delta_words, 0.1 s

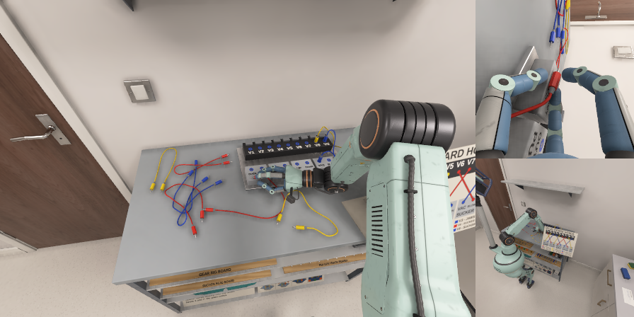R 85 607 462, -94 27 22, -9 -82 57, 22, tips 0 -19 147, 17 10 147, -17 10 146. Base. Camera 1523, 0 74 68, 100 0 0

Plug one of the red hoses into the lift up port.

R right 0 close 5t500505500i495497500m504498500 B500500500
